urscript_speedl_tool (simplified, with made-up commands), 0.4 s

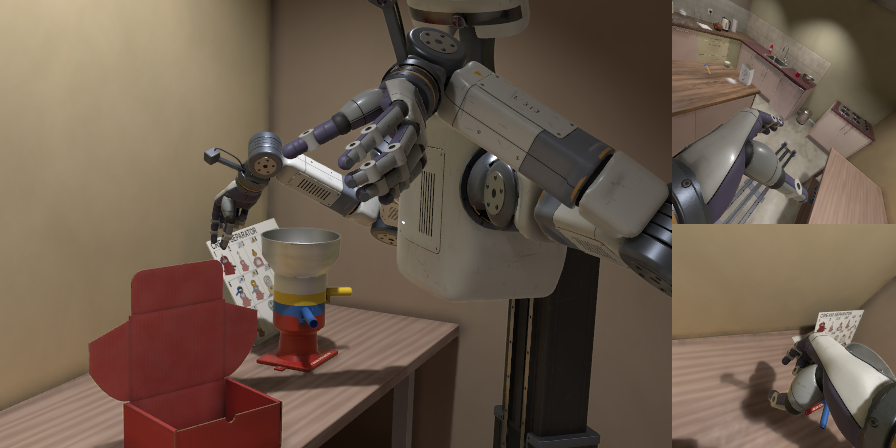R -230 397 1965, -21 97 -11, -42 1 91, 29, tips 15 16 124, 15 77 125, 6 44 74, -10 40 66, -21 39 59. L -10 98 883, -78 46 -41, -47 -1 88, 96, tips 15 12 123, 21 -106 124, 4 -106 125, -13 -107 122, -28 -104 102. Base. Camera 723, 1 18 98, 100 -3 0

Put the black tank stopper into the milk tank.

right: speedl(in_tool([-0.072, 0.175, 0.101, -0.06, -0.14, 0.49]), a=5)
right: rq_move(177)
right: set_thumb([0.000, 0.000, 0.000])
right: set_index([0.000, 0.000, 0.000])
right: set_middle([0.000, 0.000, 0.000])
right: set_ring([0.000, 0.000, 0.000])
right: set_little([0.000, 0.000, 0.000])
left: speedl(in_tool([0.000, 0.000, 0.000, 0.00, 0.00, 0.00]), a=5)
left: rq_move(0)
left: set_thumb([0.000, 0.000, 0.000])
left: set_index([0.000, 0.000, 0.000])
left: set_middle([0.000, 0.000, 0.000])
left: set_ring([0.000, 0.000, 0.000])
left: set_little([0.000, 0.000, 0.000])
set_base([0.000, 0.000, 0.000])
